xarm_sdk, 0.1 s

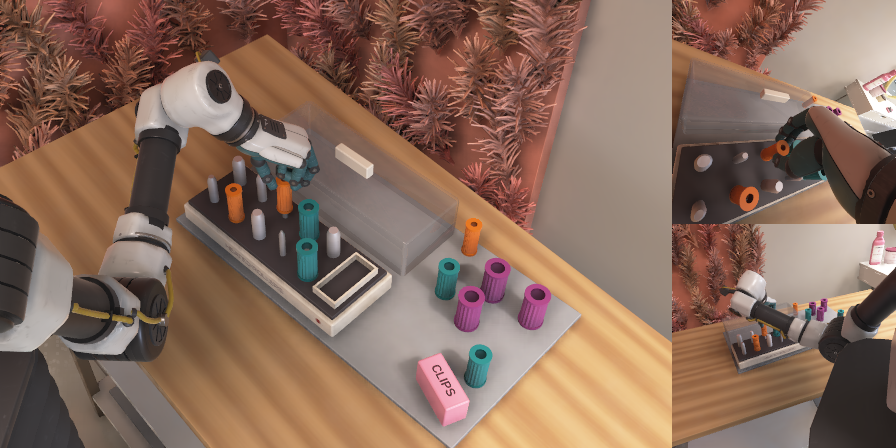R 495 -372 947, 0 0 -100, 26 -97 0, 16, tips 15 31 124, 24 62 125, 6 62 125, -10 43 56, -22 42 51. Base. Camera -393 -491 1875, 66 3 -75, 5 -100 1
arm.set_servo_cartesian([495.1, -372.0, 947.2, -179.8, 0.1, 14.9])
arm.set_gripper_position(144)
arm.move_thumb(15.0, 30.7, 124.3)
arm.move_index(23.8, 61.9, 125.3)
arm.move_middle(6.1, 62.1, 124.9)
arm.move_ring(-10.0, 43.0, 55.8)
arm.move_little(-22.0, 41.9, 50.6)
base.move(0.0, 0.0, 0.0)

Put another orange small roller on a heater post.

arm.set_servo_cartesian([495.1, -371.6, 930.8, -179.9, 0.0, 14.9])
arm.set_gripper_position(14)
arm.move_thumb(17.1, 50.7, 117.6)
arm.move_index(21.9, 52.3, 122.4)
arm.move_middle(5.8, 52.7, 121.1)
arm.move_ring(-10.1, 43.2, 55.7)
arm.move_little(-21.6, 41.9, 50.5)
base.move(0.2, 0.1, 0.0)
